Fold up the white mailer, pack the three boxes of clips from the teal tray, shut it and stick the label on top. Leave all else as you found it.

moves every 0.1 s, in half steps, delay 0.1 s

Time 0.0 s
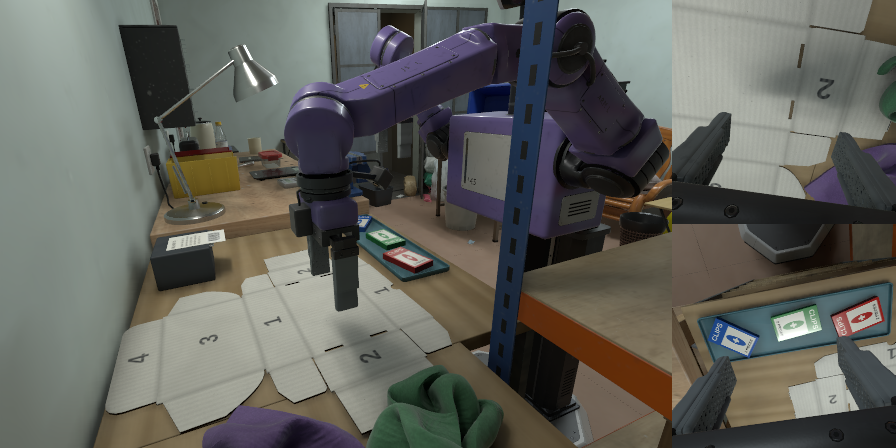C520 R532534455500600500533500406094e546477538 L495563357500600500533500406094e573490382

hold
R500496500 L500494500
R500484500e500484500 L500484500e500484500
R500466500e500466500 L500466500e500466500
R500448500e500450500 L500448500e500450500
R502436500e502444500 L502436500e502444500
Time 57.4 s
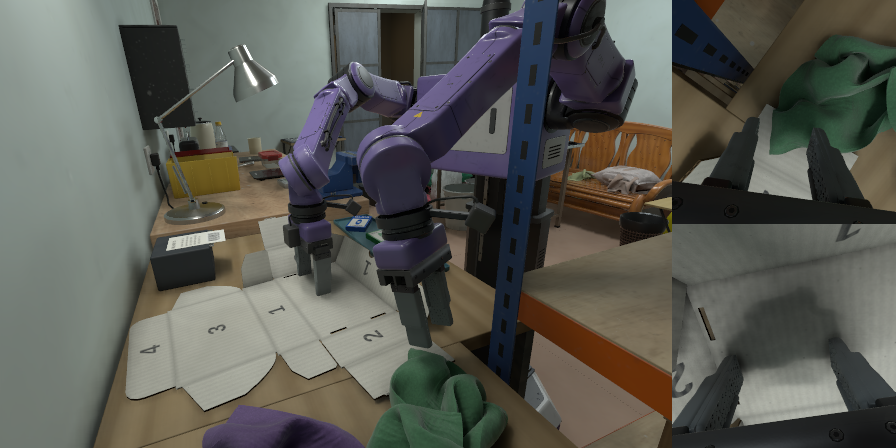C520 R485585402499600500544500410080e510496473 L526574343520596481431499428045e579481388

L490508494
hold
hold
L496504496
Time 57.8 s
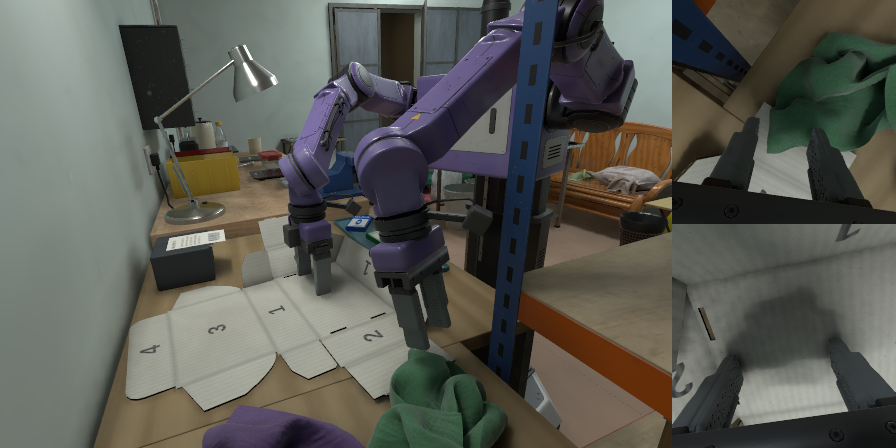C520 R485585402499600500544500410080e510496473 L525574342520596481431500428045e579482388

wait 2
L496518496502500500500
L496534496502500502500
L498550494504502502500
L498552494504502504500
L498548494
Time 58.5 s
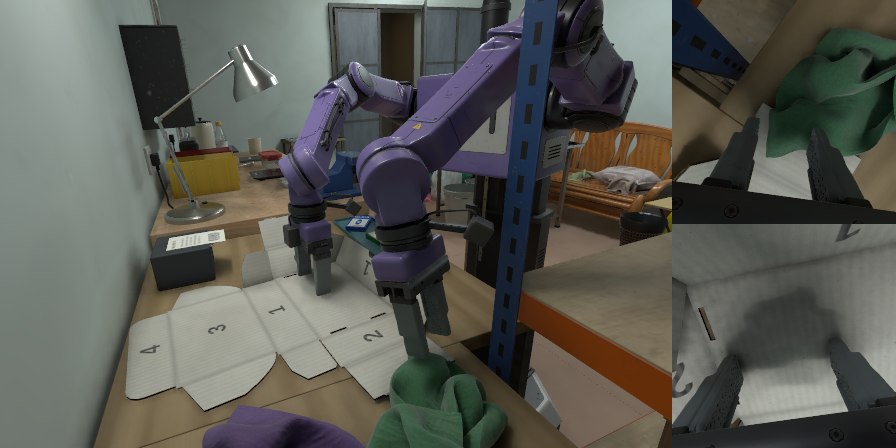C520 R485585402499600500544500410080e510496473 L526579342519597482431500428045e578485386

L496536496
L496526498
L498514500500500500492
L500514502
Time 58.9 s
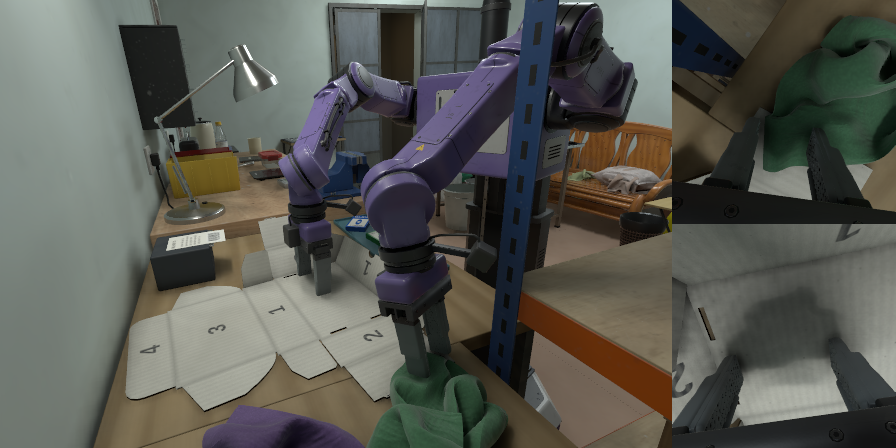C520 R485585402499600499544500410080e510496473 L526584342517597482431499428042e578487386

L504514506502500498490
L506512508
L508514510504500496490
L508514508502500496487
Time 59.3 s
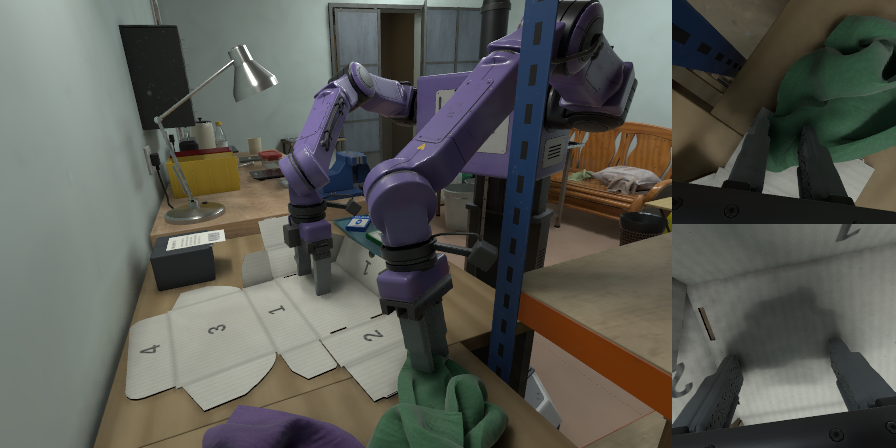C520 R485585402499600500544500410080e510496473 L526584343516597482431498428019e579485386

L508514508502500498490
L506514506502500498492
L504514504504500496495
hold
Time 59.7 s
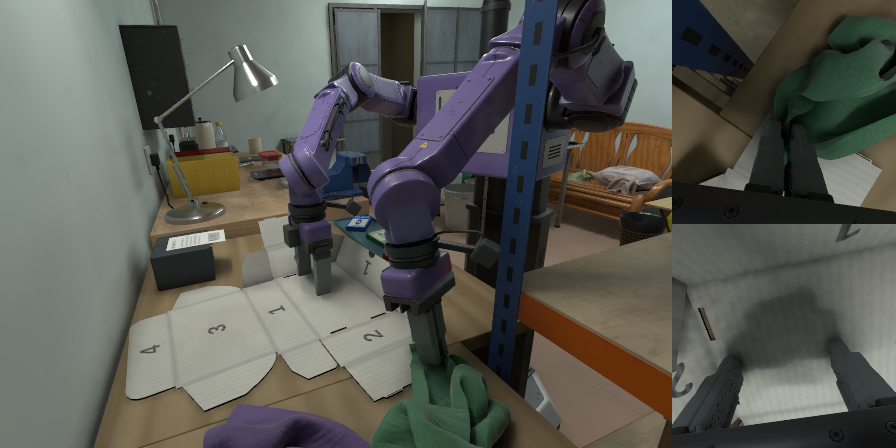C520 R485585402499600499544500410080e510496473 L528584344516597482431498428005e579484386

L498514498
hold
hold
hold
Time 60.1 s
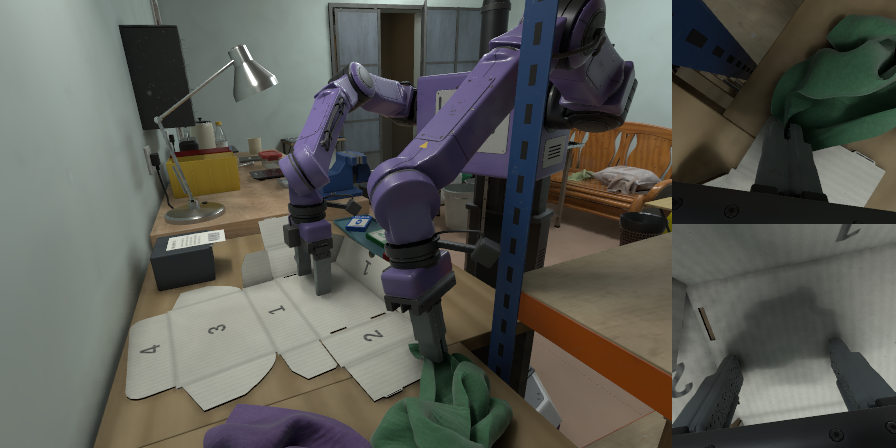C520 R485585402499600499544500410080e510496473 L528584344517597483431500428003e579484386

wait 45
L498512498494500492500
L498512498485500485500
L496512498477500473500
L496512500470498465500
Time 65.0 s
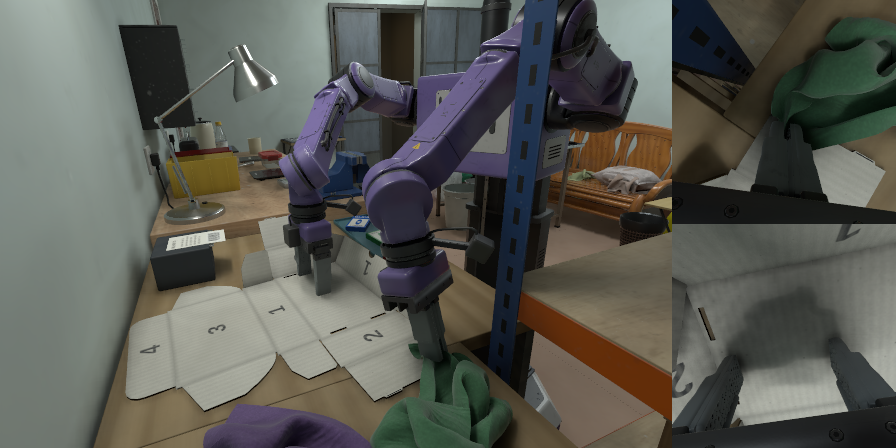C520 R485585402499600499544500410080e510496473 L528584344526593474431499428003e575486390

L494512502468498461500
L492512502468500463500
L490512504471500467500
L488514507475500473500
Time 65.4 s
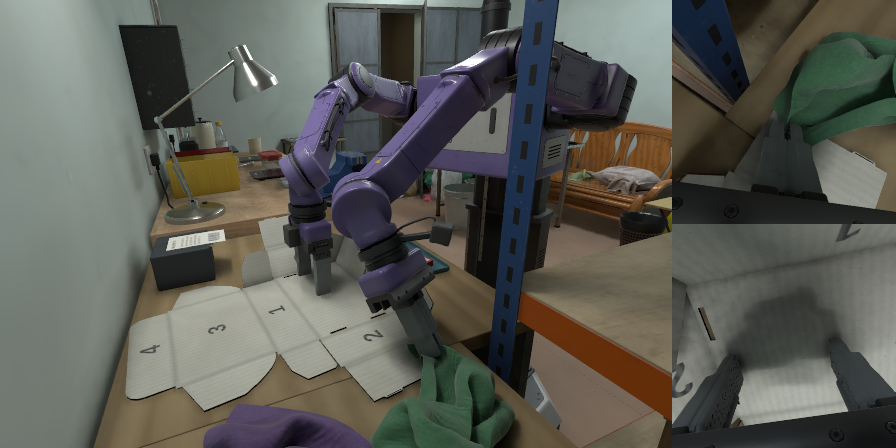C520 R485585402499600499544500410080e510496473 L527583345544579458431500428003e567495399

L488514507483500483500
L486514509
L488510507
L490504504
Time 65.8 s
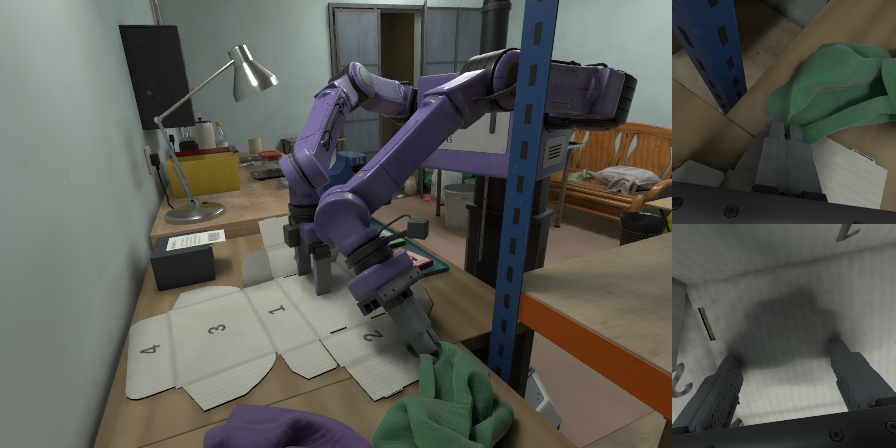C520 R485585402499600499544500410080e510496473 L527582346548574453431499428003e564500402

L494492502508500504500
L498478498512500509500
L502468492515500513500
L504466490517500515500
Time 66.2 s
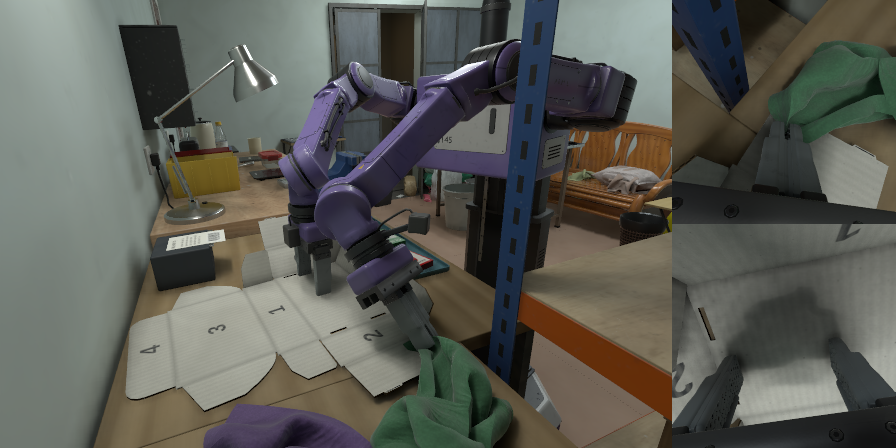C520 R485585402499600500544500410080e510496473 L527579346545578457431500428003e566493401

L500478492513500511500
L498488494
hold
L496502498502500500500
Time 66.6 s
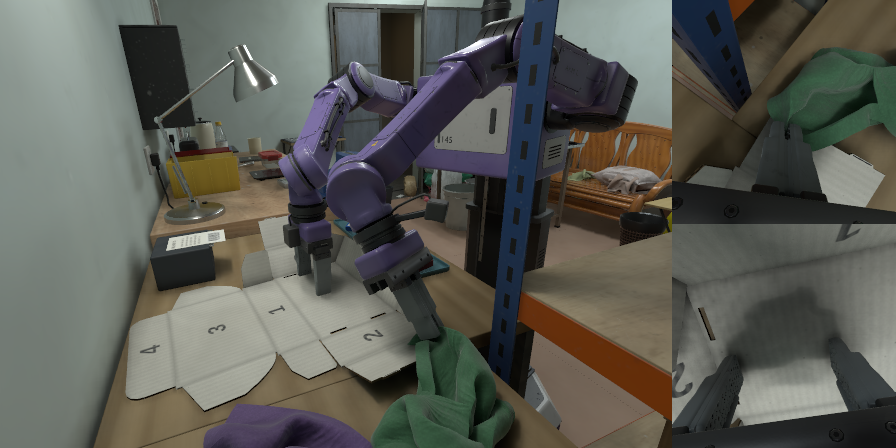C520 R485585402499600500544500410080e510496473 L527576345540583461431500428003e569488399

hold
hold
L498510496506500508500
R500530502 L498518494517500515500
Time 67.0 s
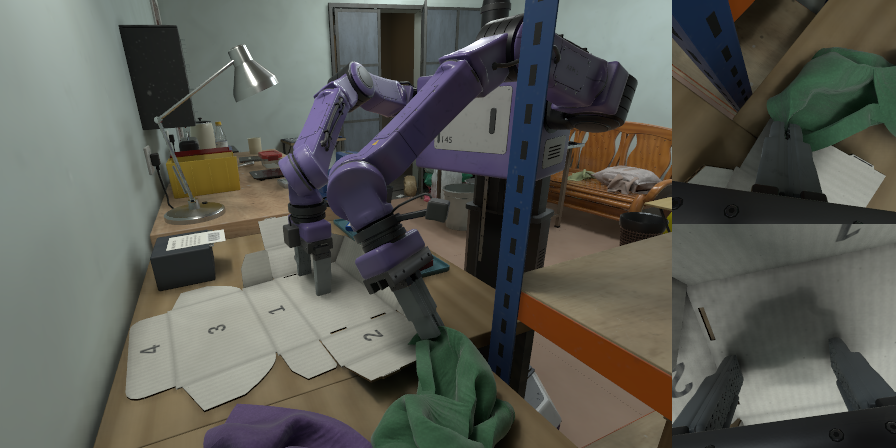C520 R485585402499600500544500410080e510496473 L528576345539584462431500428003e569487399

R500510502 L500526494523500523500
R502484500 L500530494527500527500
R507454486495516488500 L502530496527500529500
R514424465489538476500 L502524500525500529500
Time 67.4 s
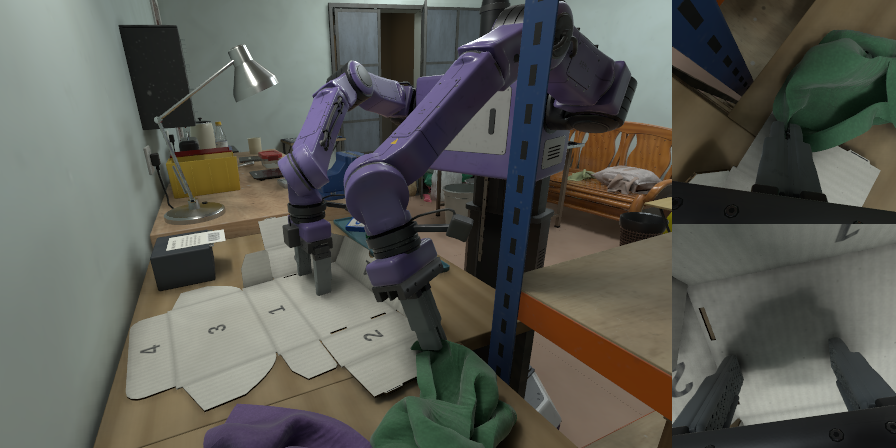C520 R485581400503600498540497408080e510494474 L528582344524594477431500428003e575484392

R524422447484562465500 L504516502519500521500
R527438433482574457460
R527462425480580453460
R524474421478582451460
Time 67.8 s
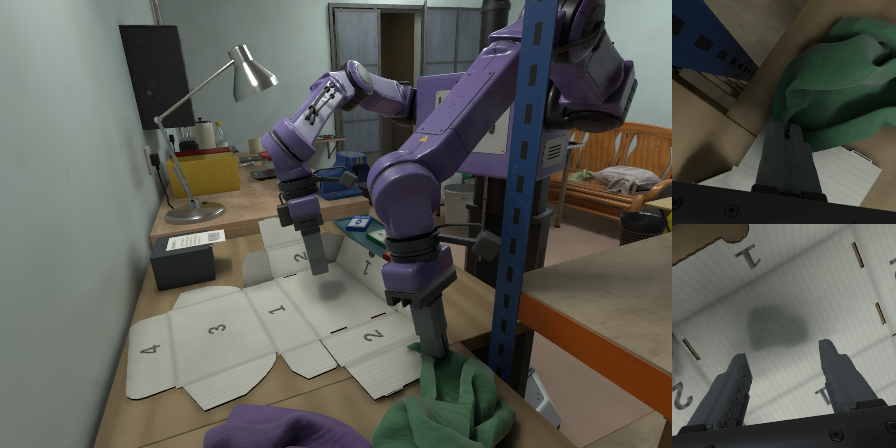C520 R490571389523595482494483402040e510497474 L528582344517597483431500428003e579482387

R527482423478582451460
R527488423478584451500
R527498423478584451500
R524508421478584451500
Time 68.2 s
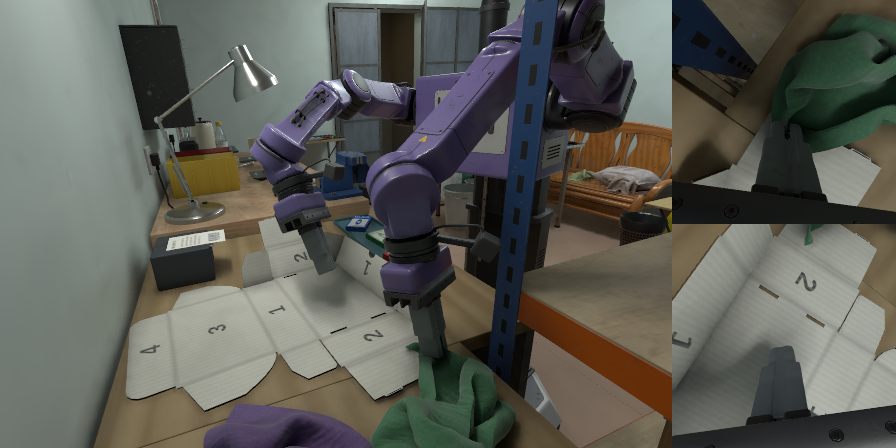C520 R494569377533585458448479417000e508500474 L528582344517597483431500428003e579482387

R525518423478584451500
R523524425478582451500e488518511
R521524433480576457500e490520506
R515522443482564463500e496522500
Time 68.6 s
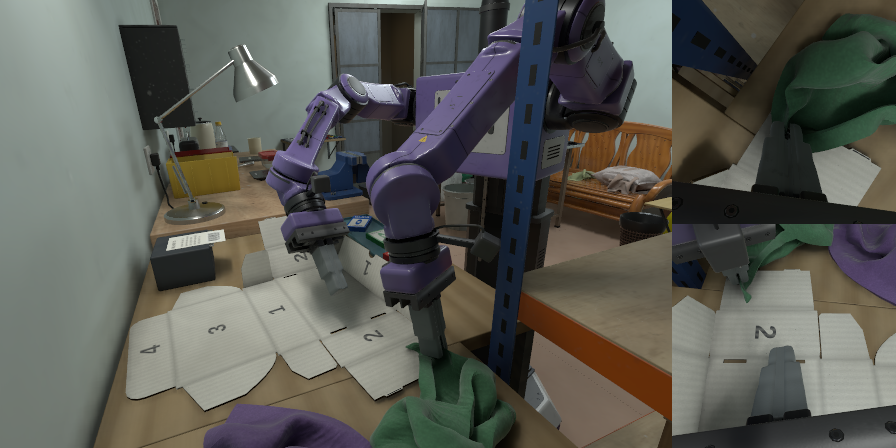C520 R498572364529568433412492454000e507503475 L528582344517597483431500428003e579482387

R510514464489544476500e498512500
R503508482e500506498
R502504494498508496500
hold
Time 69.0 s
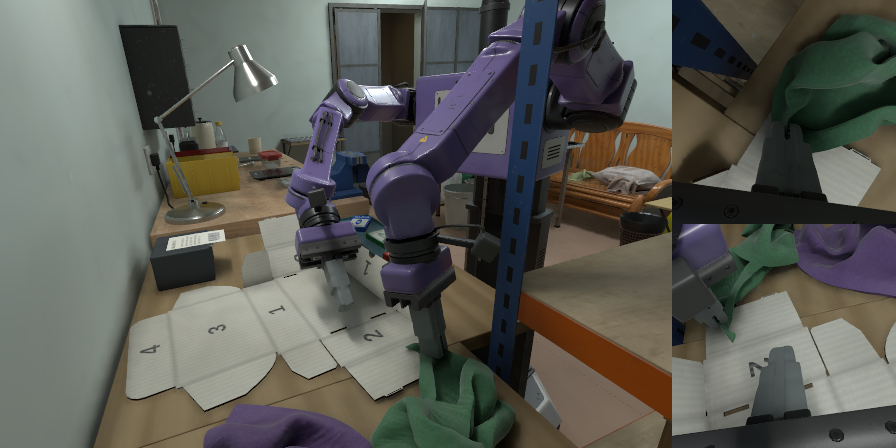C520 R499574360522562425404500472000e507505475 L528582344517597483431500428003e579482387

hold
L502506500
hold
R500500500
R504498502
R506498502
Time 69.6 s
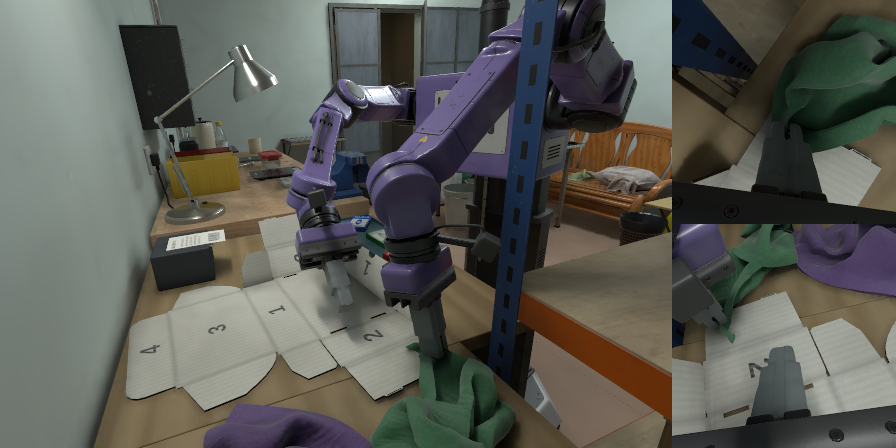C520 R500574360522562424404500472000e507505475 L528582344517597483431500428003e579482387

hold
R502500500
R500500500
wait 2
R498500500
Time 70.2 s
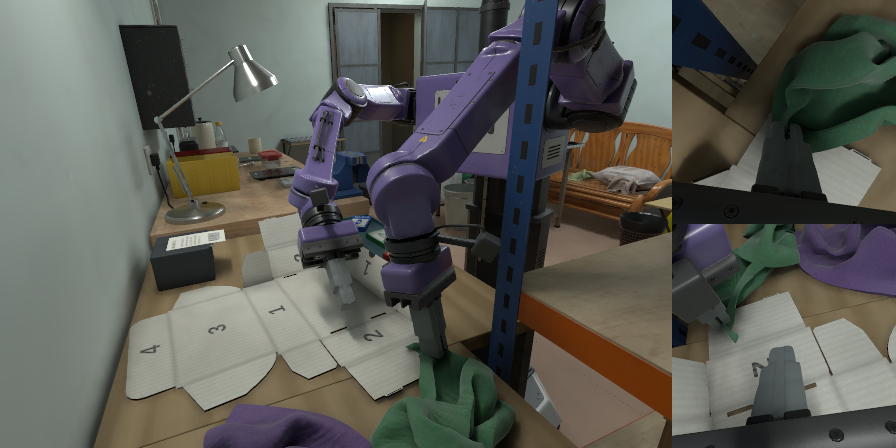C520 R500573360522562424404500472000e506504475 L528582344517597483431500428003e579482387

R496500502 L498508502 B500500502
R492500504500502500500 L494508504 B500500505
R492502506 L492506506500502498500 B500500509
R490502508500502500500 L490506506 B500500513
R484502511500504500500 L484506509500504500500 B500500516
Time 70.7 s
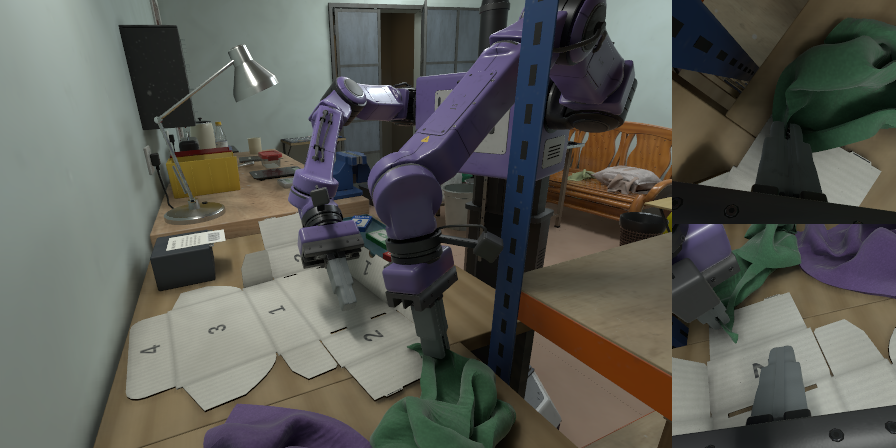C520 R501573359523562425404500471000e506503474 L529582344518597483432500427003e581483387

R479500515 L476504511500504500500 B500500518
R471500523500506500500 L469502515500506500500 B500500519
R465500528500508500500 L463502520500508500500 B500500521
R459500532500510500500 L457502524500510500500 B500500522
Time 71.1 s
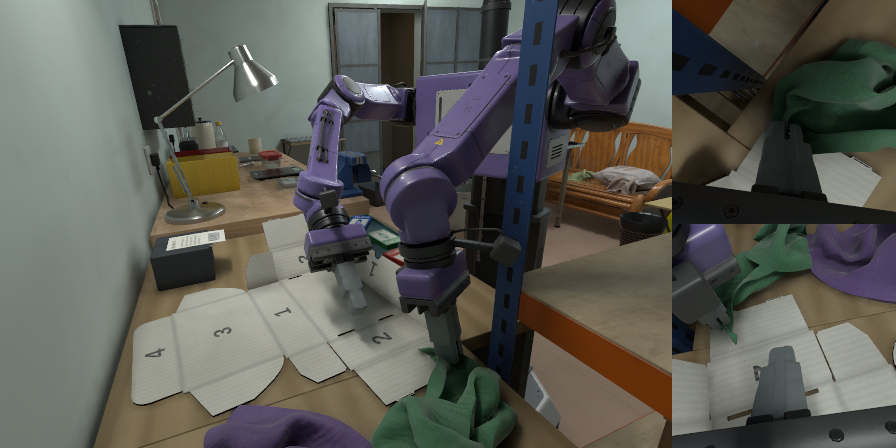C520 R504573357525561425405500469000e504502471 L533583342518597484433500425003e584485387

R457500534500510500500 L453502524500510500500 B500500523
R454500536500510500500 L451502526500510500500 B500500523
R452500538500510500500 L447500526500510500500 B500500523
R452500538500510500500 L445502528500510500500 B500500521
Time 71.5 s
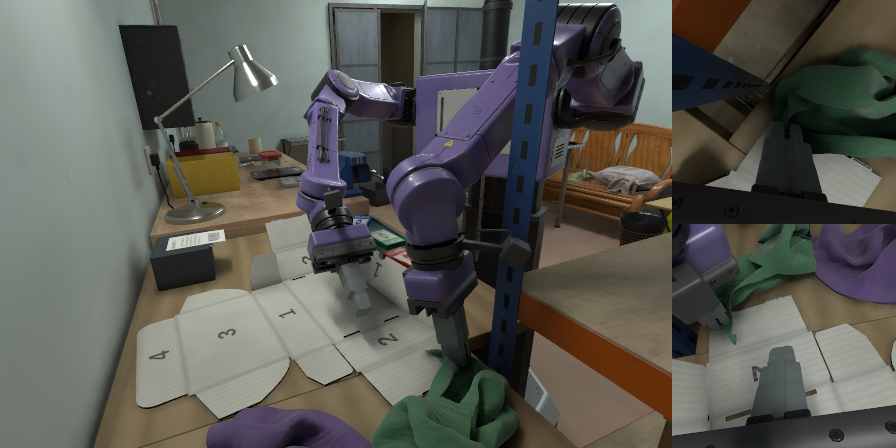C520 R506573356525561425405500468000e500499470 L535583341518597484434500425003e587489388

R452500536500510500500 L445502528500510500500 B500500520
R454500536500510500500 L447502526500510500500 B500500518
R455502534502508500500 L451500524500510500500 B500500516
R459500532502508500500 L453502524500510500500 B500500513
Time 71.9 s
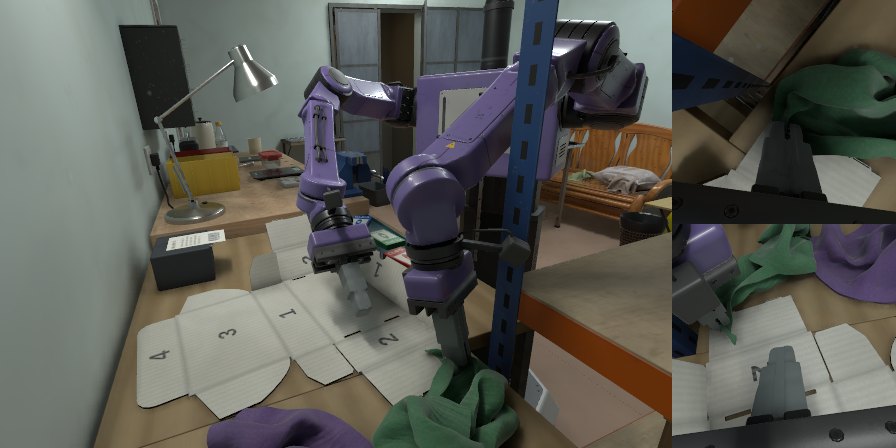C520 R505573356525561425405500469000e496497469 L534583341518597484434500425003e588494390

R463500528500508500500 L457502522500508500500 B500500510
R469500525500508500500 L463502520500506500500 B500500507
R475500521 L471500515500506500500
R479500517500504500500 L476502511
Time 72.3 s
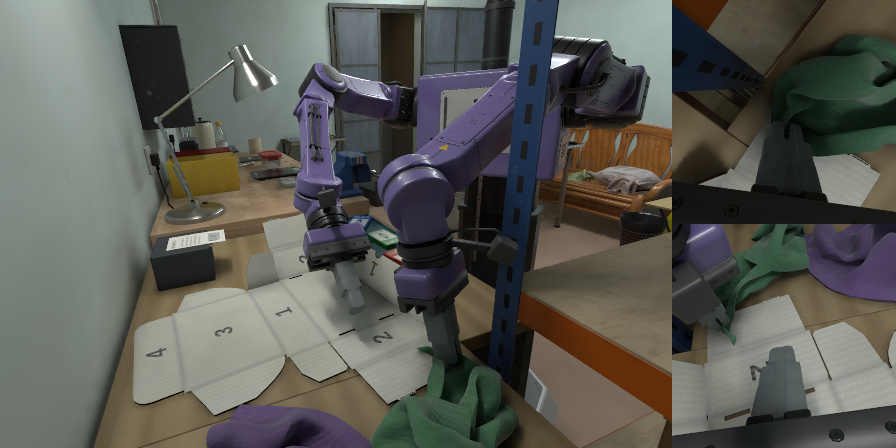C520 R503573358523562425404500470000e493495471 L531583343518597484432500426003e587499392

R485500513 L482502509
R486500509500502500500 L486502507500502500500
R492500504 L492500504
hold
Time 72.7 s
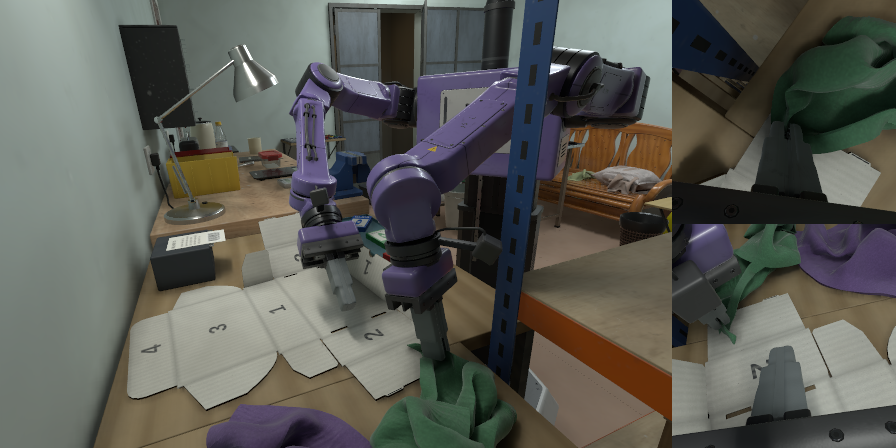C520 R500573360522561424404500472000e492495473 L528583344518597483431501428003e586501393

hold
R502500498 L500500500
R507504484498496500500
R514510465498492498500
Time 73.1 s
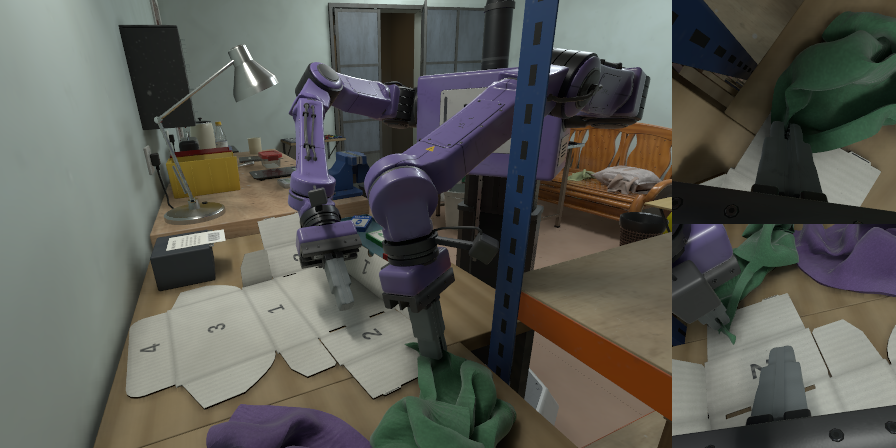C520 R500573360523561424404500471000e492495472 L528583345518597483431501428003e586501393

R524516449496490498500
R529518439494488498500
R531520435494486498500
R529522437494488498500
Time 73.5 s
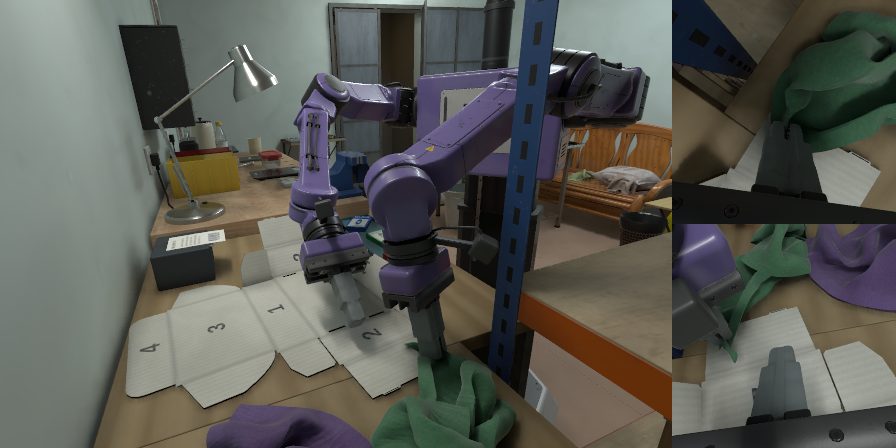C520 R504576350529559425407500464000e497504465 L528583344518597483431500428003e586500393

R526528447496490498500
R520532461
R511530477498498500500
R506524490
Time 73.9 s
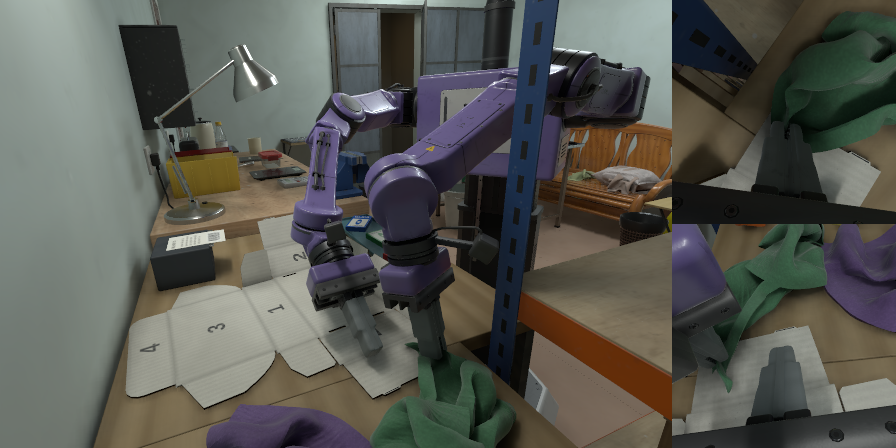C520 R508581342533558425408500460000e505514458 L528583344518597483431500428003e586500393

R500520496
R500516500
R500518500
hold
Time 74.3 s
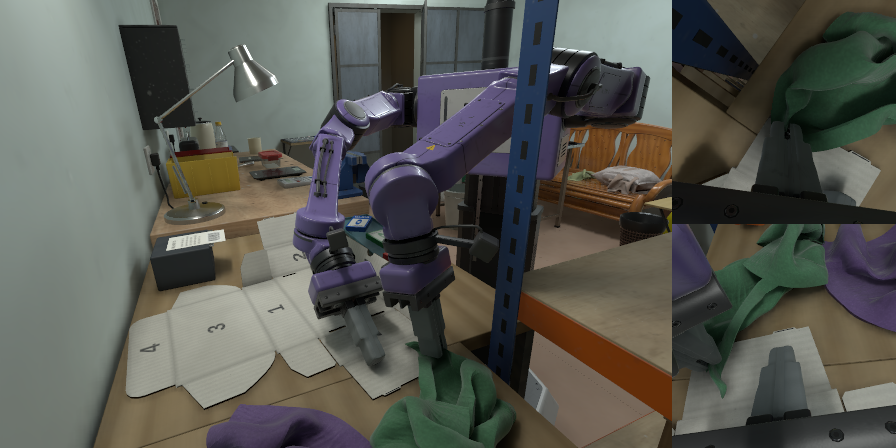C520 R508582342532556424408500461000e506516458 L528582345518597483431500428003e586501393

hold
hold
hold
R500522502 L504496498
R500526502 L510488500500498500500
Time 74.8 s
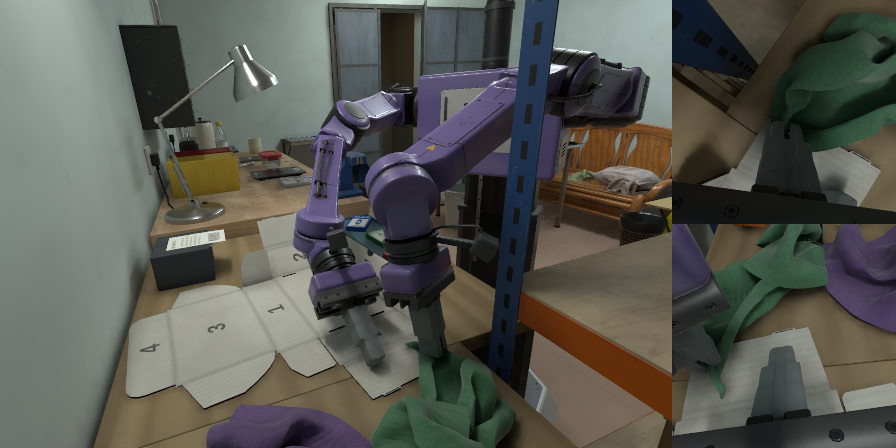C520 R508582341532556424408500461000e506517458 L528582345518597483431500428003e586500393

L510482500
L506478498
R504528502 L502474494
R504528502 L500470494
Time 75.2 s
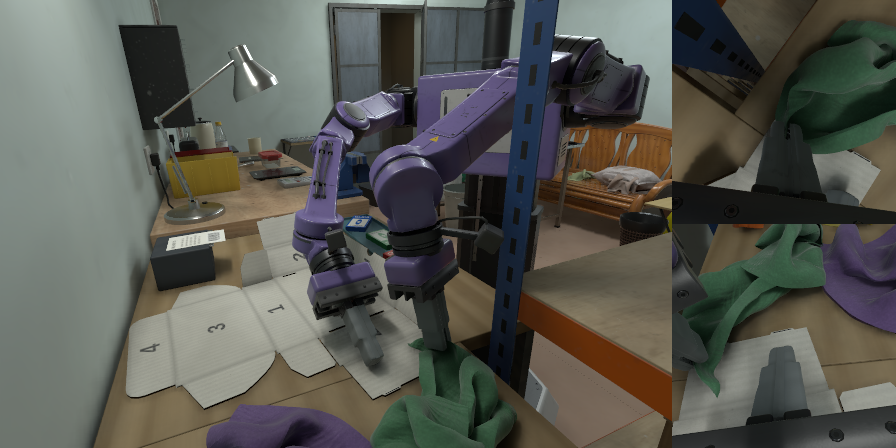C520 R508582341532555423408499461000e506517458 L529579345518597483431500427002e587496393

L500468496
L498466498
L498464498
L498474496
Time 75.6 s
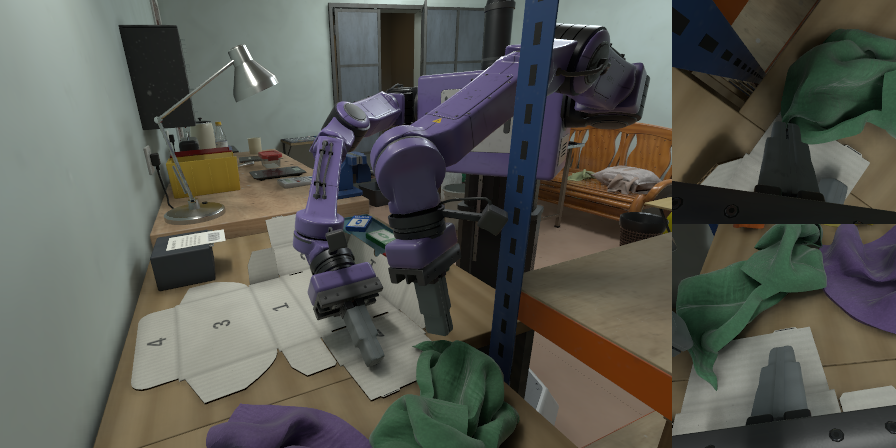C520 R508582342532555423408499461000e506517458 L529573345517597483431500427000e588492394

L498488494
L498498494
hold
R498504496500500500500
hold
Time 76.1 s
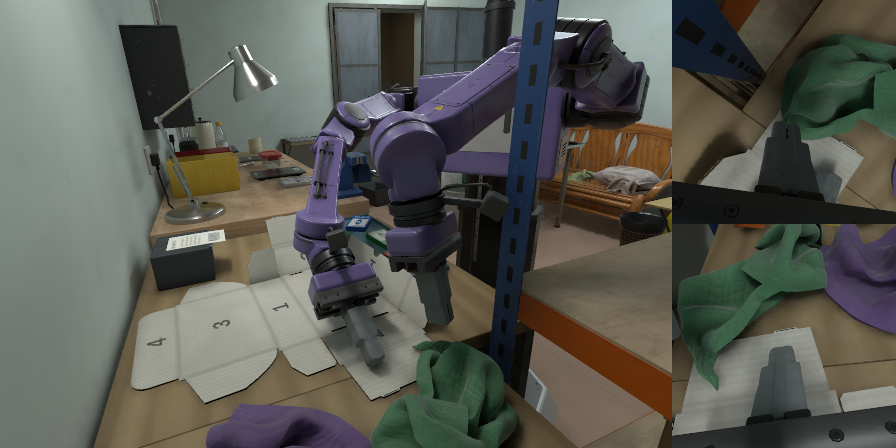C520 R508582341532555423408499461000e505517458 L530571345518597483431500427000e588491394

hold
hold
hold
L500500498500500500540
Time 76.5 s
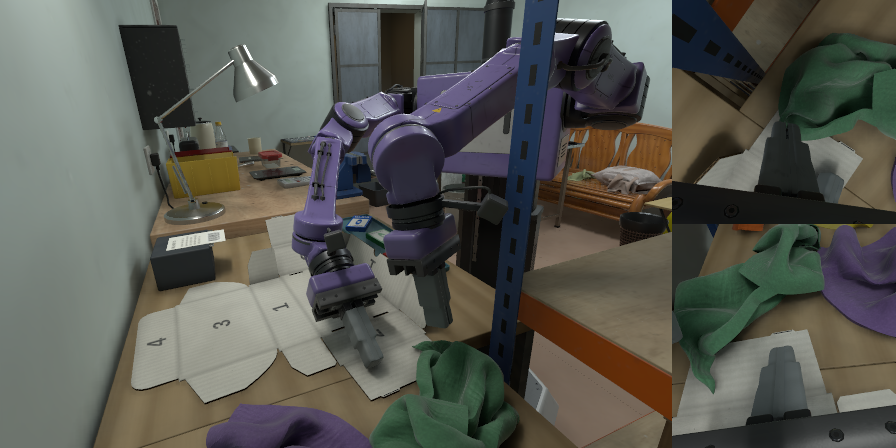C520 R508582341532555423408499461000e505517458 L529571345518597483431500427000e588491394

R500498500 L500504490500506500540
R500492502 L499508484500510500540
R512490503496496496500 L501506486500510500510
R524490507490490494500 L502506492
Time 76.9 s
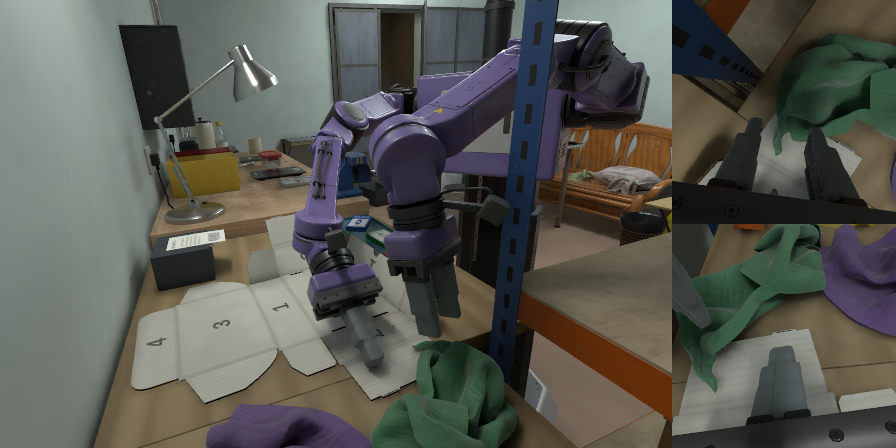C520 R508582341532555423408499461000e505516458 L529572343517597483429500430046e588492393

R536494510486486493500 L500522498
R537496512486486493500 L498542500
R524508509490490492500 L498554502
R512518503 L500550500
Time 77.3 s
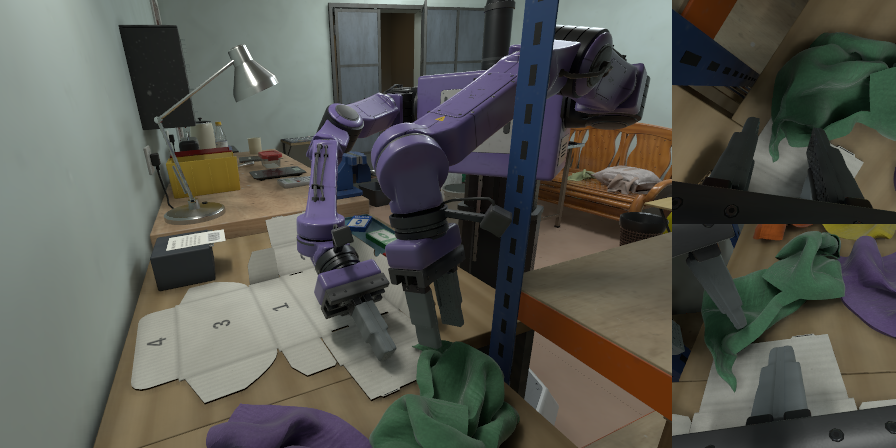C520 R514581343541547422411500454000e502519461 L529577343517597483428500431046e587496393

R504524500 L500540500
R502520500500500500500 L502528500
R502522502 L500518500
hold
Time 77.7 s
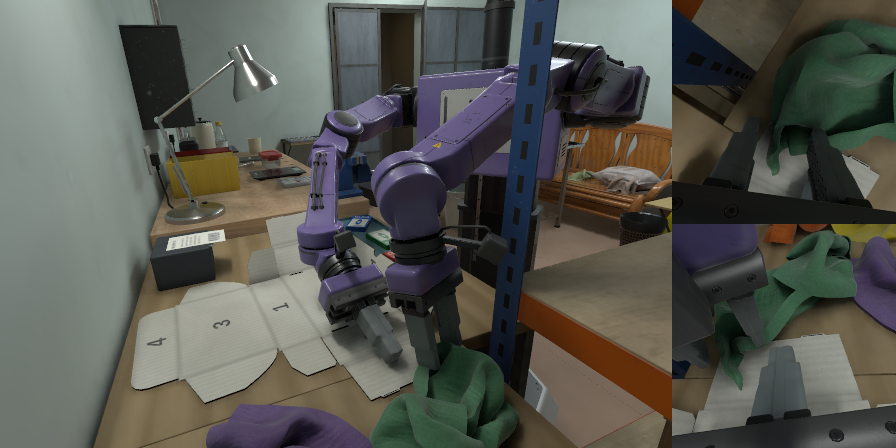C520 R515582343542545421412500453000e503522461 L530583343517597482428500431046e587499392

hold
L498504496500500500486
hold
hold
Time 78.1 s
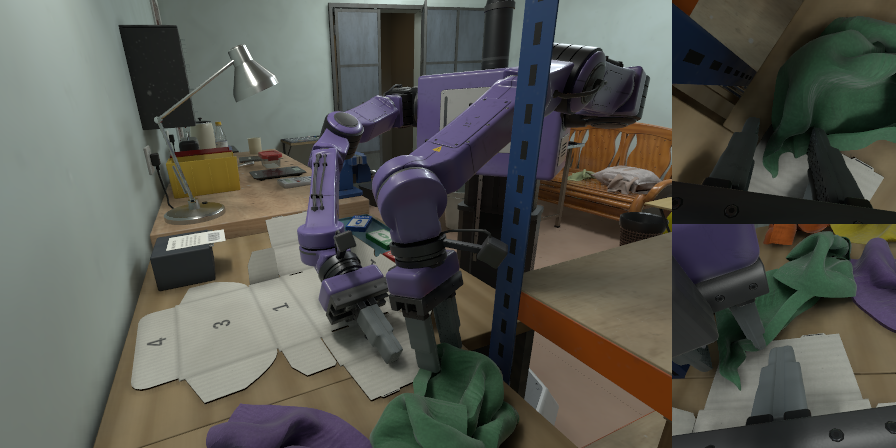C520 R514582343542544421412500453000e503522461 L529583343517597482428500431031e587499393

hold
L498504496502500500490
L498504496502500500490
L498504496500500500496
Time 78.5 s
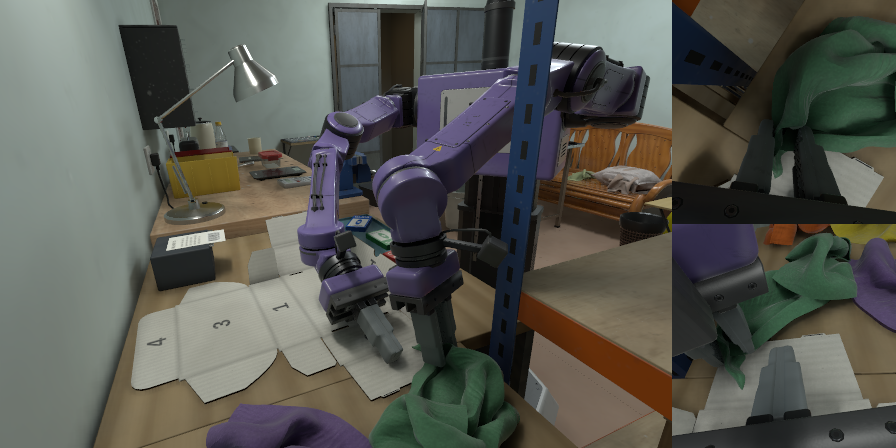C520 R514582343542544421412500453000e503522461 L529583343517597482428500431022e587499392

hold
L498502496500500500491
L498502496502500500491
L498504498502500500495
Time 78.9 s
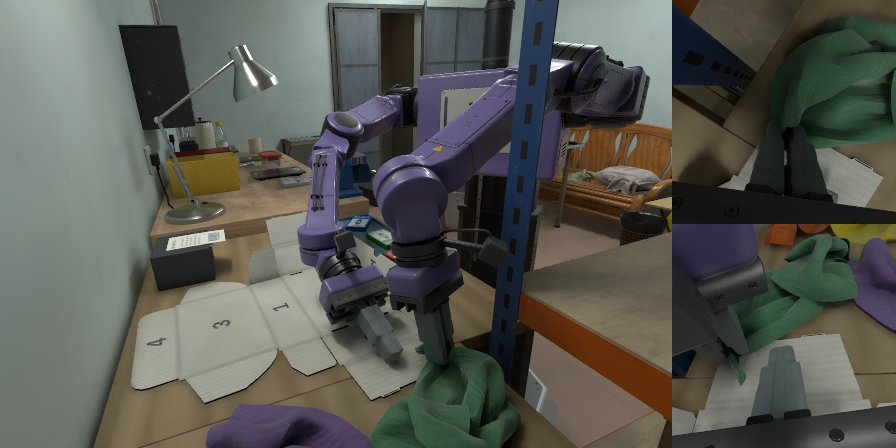C520 R514582343542544421412500453000e503522461 L529583343517597482428499431008e587499392

hold
hold
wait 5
R500524500 L498498498
R500526500 L498490498
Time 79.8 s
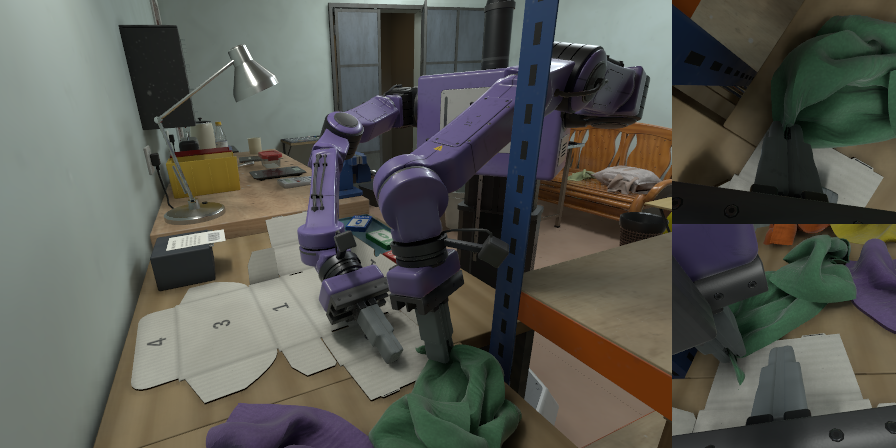C520 R514582343542544421412500453000e503522461 L530583343517597482428500431004e587499392

L498484498
L500478496
L500474496
L500466496
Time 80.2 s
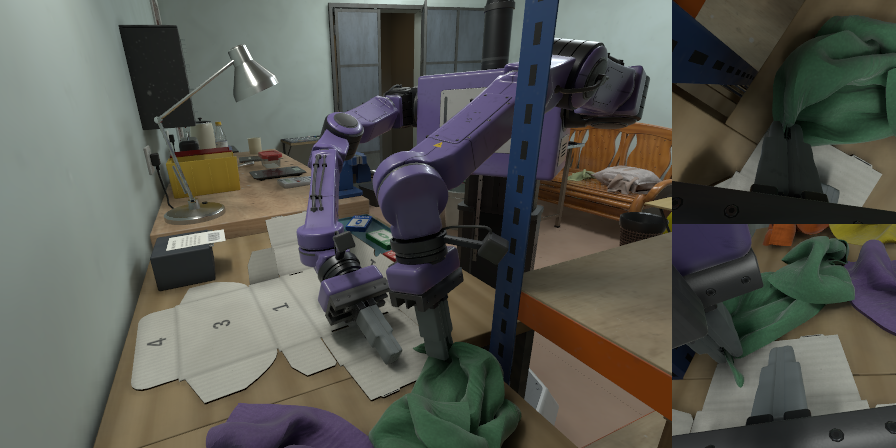C520 R514582342542544420412500453000e503523461 L529582343516597483428500431004e587497392

L500462496
L500460494
L500458494
L500458492
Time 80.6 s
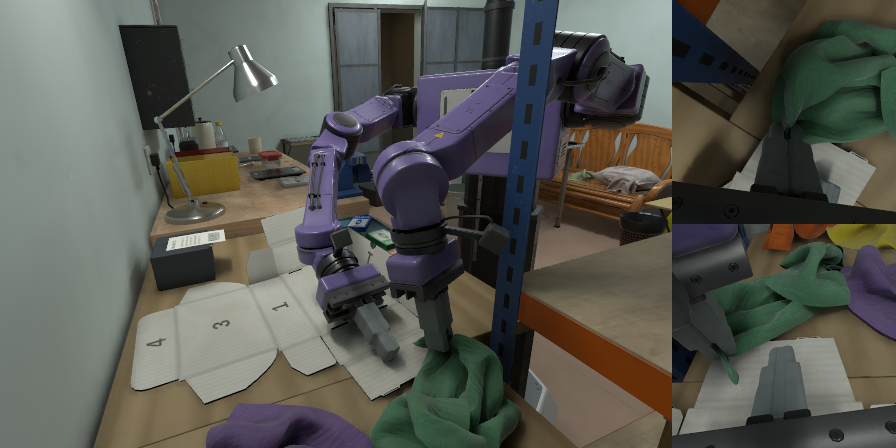C520 R513581342542543420411500454000e502522461 L529578344516597483428500431004e588494393

L500462492
hold
hold
L496466494
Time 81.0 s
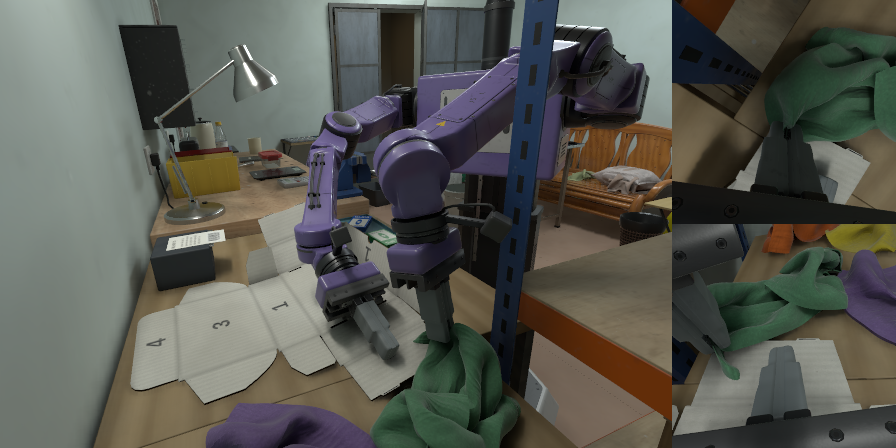C520 R513580342542542419411500454000e502522461 L530576344516597483428500431004e588493393

hold
hold
hold
hold
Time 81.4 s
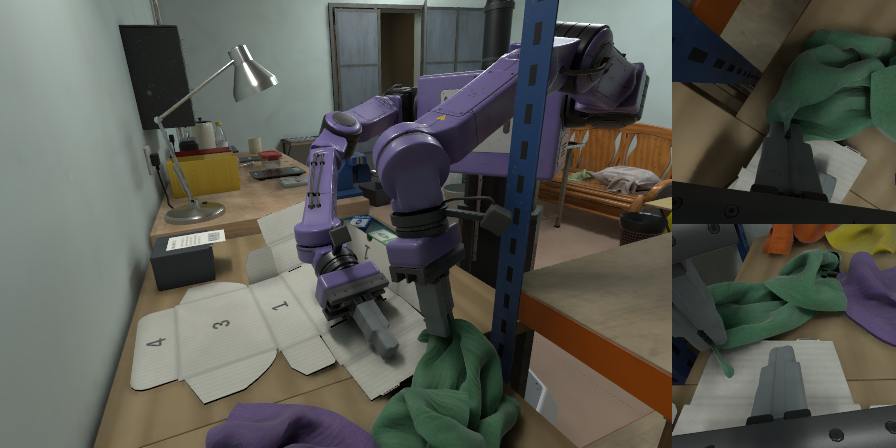C520 R513580342542542419411500454000e502522461 L530573344516597483428500431003e588492393

hold
hold
hold
R510546506 L502504498500508494500
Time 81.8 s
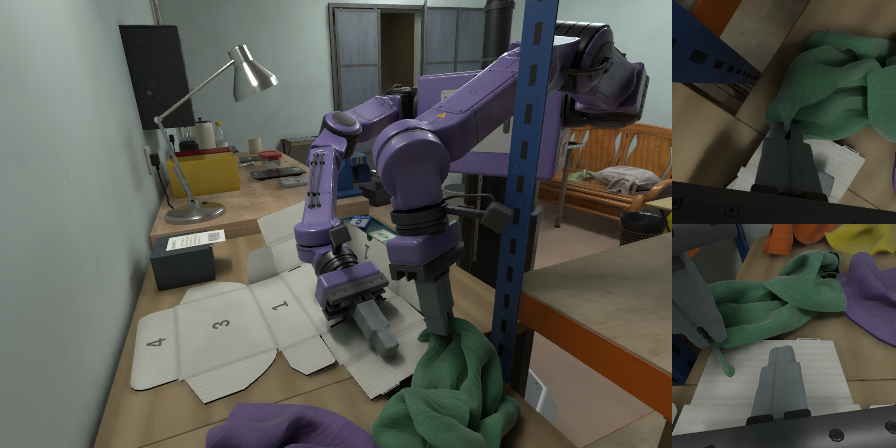C520 R513579342542542419411500454000e502522461 L529573343516597483428500431003e588492393

R510544506 L504524502501518488500
R510542506 L510538508501526482500
L515538511501530478500
L517530515503532478500
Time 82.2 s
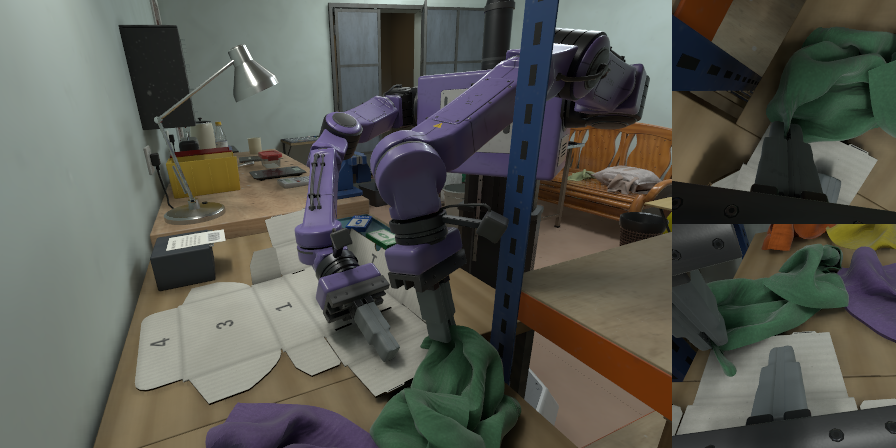C520 R514582343542543420411500453000e502522461 L531577344521596481421505439003e587496394

L521520517505532478500
L523512517505528482500
L525510517503520486500
L525508515502512490500
